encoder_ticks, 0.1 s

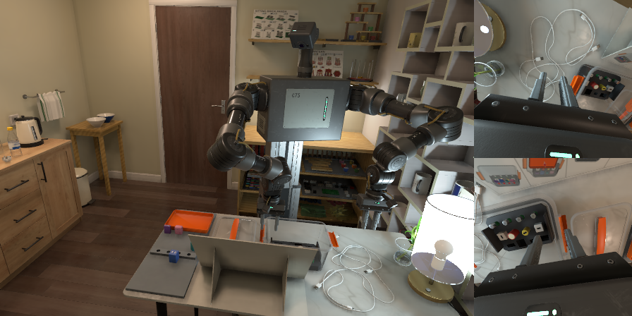R joints 73 24 -122 124 -64 -35 24, 305 -189 162, 0 0 -100, -29 -96 0, 46. L joints 87 23 -118 112 -60 -17 -17, 449 159 233, 8 -5 -100, -23 -97 3, 26. Torso joints 921. Base. Camera 1248 -516 838, -92 18 -36, 18 98 3
2874,2318,657,3460,1315,1653,2318,46,3040,2306,705,3318,1363,1852,1851,26,921,0,0,2048

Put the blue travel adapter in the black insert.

2868,2449,647,3486,1357,1631,2200,46,3040,2306,705,3319,1363,1851,1851,26,921,0,0,2048
